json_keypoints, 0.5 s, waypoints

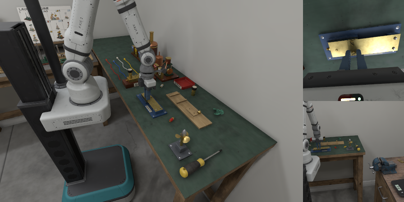R 373 -55 924, 0 0 -100, 17 -99 0, 14. Camera 199 -725 1426, 23 76 -61, 96 -26 3
{"arm": {"points": [372.5, -55.0, 1044.4, 369.7, -38.5, 924.4, 375.4, -72.3, 924.5]}}

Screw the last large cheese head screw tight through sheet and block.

{"arm": {"points": [372.7, -54.9, 1044.4, 355.9, -51.6, 924.4, 389.4, -59.1, 924.4]}}
